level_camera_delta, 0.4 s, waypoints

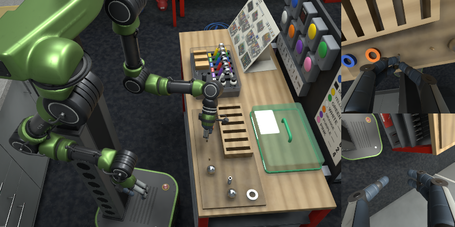R -195 1120 502, 34 94 -9, 91 -35 -24, 40, tips 0 -29 145, 12 28 146, -12 28 146. L 102 1140 798, 1 100 5, -28 5 -96, 3, tips 0 9 145, 12 -10 146, -12 -12 146. Base. Camera 2077, -4 78 63, 100 6 0

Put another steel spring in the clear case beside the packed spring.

R500500500500500500501t500500500i500500500m500500500 L503422577499456500497t500491497i500506498m500509497 B500500500
